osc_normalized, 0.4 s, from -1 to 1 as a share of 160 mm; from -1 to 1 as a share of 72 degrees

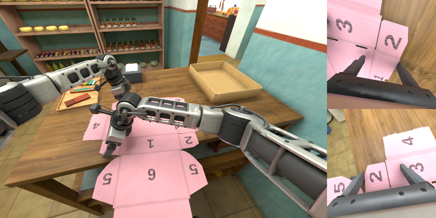R 380 207 17, -4 54 -84, 99 12 3, 101. L 584 165 34, -1 -26 -96, 99 12 -4, 89. Base. Head 0 43. Camera 123 -1 426, 73 0 -68, 0 -100 0

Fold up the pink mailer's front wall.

[0.000, 0.000, 0.000, 0.000, 0.000, 0.000, -0.82, -0.082, -0.010, 0.144, 0.000, 0.000, 0.000, -0.58, 0.000, 0.000, 0.000, 0.000, 0.000]
